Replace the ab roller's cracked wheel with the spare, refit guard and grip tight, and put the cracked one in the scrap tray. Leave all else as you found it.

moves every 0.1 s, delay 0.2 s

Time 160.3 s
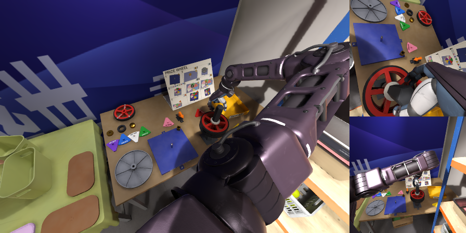C550 R557620360540591487414542528049t512508604i520570605m505570605r492534555l482533550e583538309 E452550

R500500495500442500500
R501500495500442500500
R502499496500443500500t500506500i500495500m500495500
R502499497500447500500
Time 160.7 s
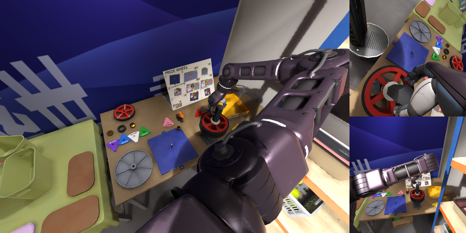C550 R557620359537591520420542457049t512508604i520570605m505570605r492534555l482533550e583541310 E452550

R502499498500455500500i500495500m500495500
R501500498500465500500t500498500i500495500m500495500
R500500499500476500500i500495500m500495500
R500500499500488500500i500495500m500495500
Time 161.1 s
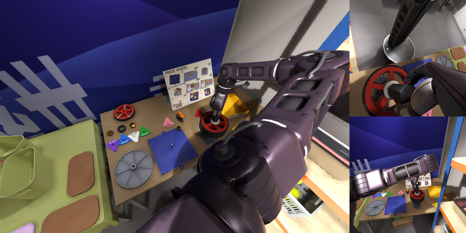C550 R558620359516591539465542416040t513513604i520565605m505565605r492534555l482533550e583541310 E452550

Ri500495500m500495500
R499500499500502499500i500495500m500494500
R498499500500504499500i500494500m500499500
R498499500500508500500t500509499i500496499m500496498
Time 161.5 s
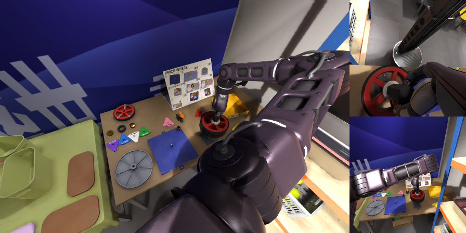C550 R558620359510591541478542412037t513510604i520559606m505559606r492534555l482533550e583541310 E452550

R498500500501514500500t502529494i499489496m500488495r500500498l500500498
R497500500501525500500t505544484i497481492m499480490l501500498
R497499501501536500500t506546481i497478491m499476489r500500497
R497500503500546500500t506544480i497476490m500474487l501501498
